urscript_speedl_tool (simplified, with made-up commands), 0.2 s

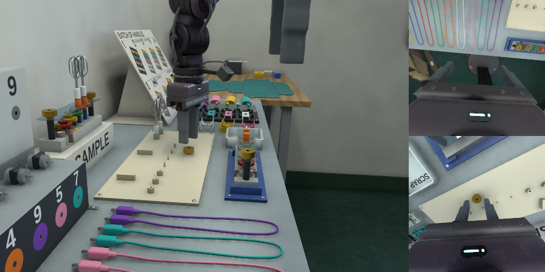R -30 233 771, 0 100 0, -43 0 -90, 35. L 85 19 393, 0 100 0, 9 0 100, 110. Base. Camera 1082, 1 29 96, 100 -2 0

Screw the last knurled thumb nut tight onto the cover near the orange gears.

right: speedl(in_tool([0.004, -0.001, 0.046, 0.00, 0.00, 0.00]), a=5)
right: rq_move(175)
left: speedl(in_tool([0.000, 0.000, 0.000, 0.00, 0.00, 0.00]), a=5)
left: rq_move(0)
set_base([0.000, 0.000, 0.00])
